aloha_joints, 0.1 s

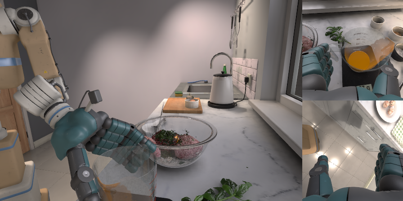R joints 38 27 85 44 -100 20, 651 -254 207, 30 31 -90, 95 -13 28, 156, tips 0 -96 181, 43 93 184, 14 93 184, -14 93 184, -43 93 184. L joints 30 11 73 -26 -68 141, 721 395 108, 58 51 -63, 66 -75 0, 156, tips 0 101 178, 43 -83 183, 14 -83 183, -14 -83 183, -43 -83 183. Torso joints 680. Camera 1054 293 351, -86 46 -23, 48 88 -4
[0.530, 0.186, 1.282, -0.457, -1.183, 2.463, 1.00, 0.000, 0.101, 0.178, 0.043, -0.083, 0.183, 0.014, -0.083, 0.183, -0.014, -0.083, 0.183, -0.043, -0.083, 0.183, 0.666, 0.469, 1.488, 0.775, -1.745, 0.354, 1.00, 0.000, -0.096, 0.181, 0.043, 0.093, 0.184, 0.014, 0.093, 0.184, -0.014, 0.093, 0.184, -0.043, 0.093, 0.184, 0.680]

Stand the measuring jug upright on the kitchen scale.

[0.530, 0.186, 1.279, -0.459, -1.187, 2.461, 1.00, 0.000, 0.104, 0.176, 0.043, -0.087, 0.183, 0.014, -0.087, 0.183, -0.014, -0.087, 0.183, -0.043, -0.087, 0.183, 0.665, 0.469, 1.491, 0.776, -1.746, 0.355, 1.00, 0.000, -0.096, 0.181, 0.043, 0.093, 0.184, 0.014, 0.093, 0.184, -0.014, 0.093, 0.184, -0.043, 0.093, 0.184, 0.680]
